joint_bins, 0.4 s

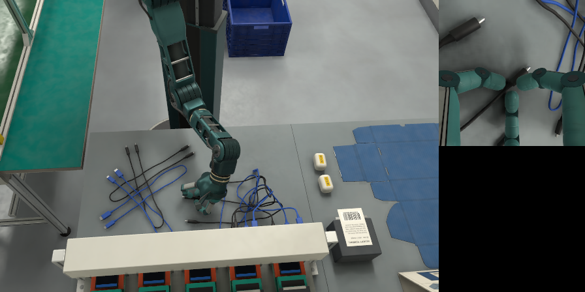R joints -50 16 89 -26 -80 172, 419 226 5, 16 -51 -84, -71 -65 26, 16, tips 0 -18 135, 14 8 135, -13 7 134. Torso joints 646. Base. Camera 838 427 1086, -50 -15 -85, -35 94 4

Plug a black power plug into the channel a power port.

128 128 124 128 131 129 39 128 128 131 131 130 130 123 131 132 128 128 128 128
